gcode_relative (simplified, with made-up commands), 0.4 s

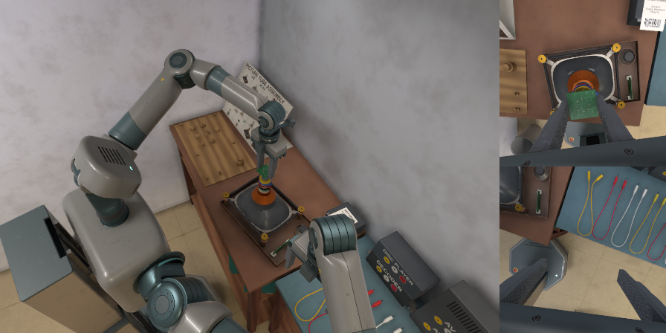R 348 -400 379, 0 0 -100, 0 -100 0, 128. L 558 0 289, 0 0 -100, 1 -100 0, 49. Base. Camera 54 -508 1144, 42 50 -76, 78 -63 2

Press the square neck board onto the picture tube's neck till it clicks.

T2 G91 G1 X0.1 Y-0.4 Z-11.4 A0.0 B0.0 C0.0 S38.0
